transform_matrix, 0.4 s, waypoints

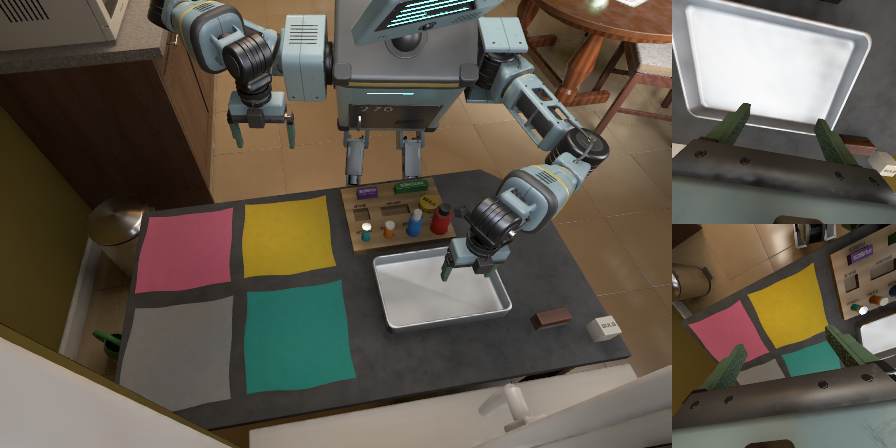R 370 -320 312, 0 0 -100, 0 100 0, 110. L 597 149 127, 1 -1 -100, -14 99 -1, 90. Base. Camera 1035 -124 925, -58 -3 -81, -4 100 -1
right matrix: -1.000 0.000 -0.001 0.370 0.000 1.000 0.001 -0.320 0.001 0.001 -1.000 0.312; gripper: 0.110
left matrix: -0.990 -0.143 0.012 0.597 -0.143 0.990 -0.006 0.149 -0.011 -0.008 -1.000 0.127; gripper: 0.090
base: 0.000 0.000 0.000

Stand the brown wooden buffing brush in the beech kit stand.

right matrix: -1.000 0.000 -0.001 0.369 0.000 1.000 0.000 -0.319 0.001 0.000 -1.000 0.312
left matrix: -0.984 -0.177 0.012 0.623 -0.177 0.984 0.001 0.244 -0.012 -0.001 -1.000 0.121; gripper: 0.105
